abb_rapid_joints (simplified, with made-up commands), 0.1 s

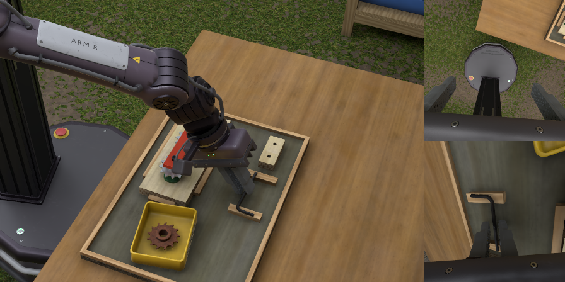R joints 36 70 -65 91 -34 -23 18, 525 -415 37, 47 -4 -88, -85 26 -46, 12. L joints 149 6 -120 127 -37 36 -148, 308 -9 314, 0 0 -100, 0 -100 0, 110. Torso joints 804. Camera 566 -1182 956, -9 68 -72, 99 14 1
T_ROB_R: MoveAbsJ [36.5,70.2,-64.8,90.7,-34.2,-22.7,18.2], v10, fine, tool0;
T_ROB_R: g_MoveTo 12.4;
T_ROB_L: MoveAbsJ [149.4,6.4,-119.6,126.9,-37.2,35.6,-148.1], v10, fine, tool0;
T_ROB_L: g_MoveTo 110.0;
Set_torso [803.8];

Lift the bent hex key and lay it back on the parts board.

T_ROB_R: MoveAbsJ [36.4,74.3,-63.6,96.3,-36.3,-23.2,20.9], v300, fine, tool0;
T_ROB_L: MoveAbsJ [149.4,6.4,-119.5,127.0,-37.2,35.6,-148.1], v10, fine, tool0;
